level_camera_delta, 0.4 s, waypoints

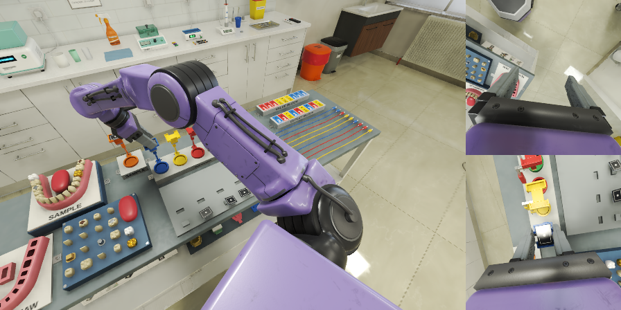R -287 472 485, 34 91 23, 50 3 -87, 37. L -533 308 -235, 0 100 0, -61 0 -80, 94. Base. Head -53 48. Camera 650, 0 75 66, 100 0 0

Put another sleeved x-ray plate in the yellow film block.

R505481491500500500500 L500500501 B500500500
